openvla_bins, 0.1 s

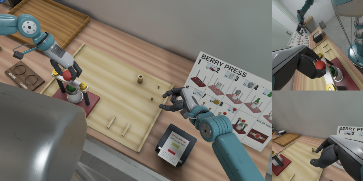R 99 36 842, -74 12 66, 31 -81 50, 15, tips 15 25 125, 15 68 126, 7 44 74. L -256 -59 901, -6 51 86, -94 -31 12, 33, tips 17 -22 124, 21 -70 126, 4 -70 125. Camera 960, 5 -51 -86

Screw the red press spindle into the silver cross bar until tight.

128 128 128 128 128 128 41 128 128 128 128 128 128 128 128 128 128 128 127 126 146 157 48 128 128 128 128 128 128 128 128 128
